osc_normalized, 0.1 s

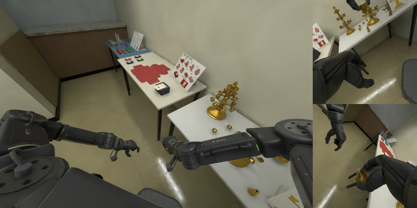R 352 44 952, 6 1 -100, 68 73 5, 30, tips 13 17 104, 20 59 105, 5 60 105, -8 35 47, -18 35 43. L 304 239 828, -15 -16 -98, -74 68 0, 25, tips 13 -13 105, 13 -66 105, 5 -37 62, -9 -34 55, -18 -33 49. Base. Camera 126 34 1512, 66 22 -72, 32 -95 1

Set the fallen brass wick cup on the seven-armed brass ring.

[0.001, -0.005, 0.000, 0.000, 0.000, 0.000, 0.63, 0.000, 0.000, 0.000, 0.000, 0.000, 0.000, 0.000, 0.000, 0.000, 0.000, 0.000, 0.000, 0.000, 0.000, 0.000, 0.001, -0.005, 0.001, 0.000, 0.000, 0.000, 0.37, 0.000, 0.000, 0.000, 0.000, 0.000, 0.000, 0.000, 0.000, 0.000, 0.000, 0.000, 0.000, 0.000, 0.000, 0.000, 0.065, -0.099, 0.008]
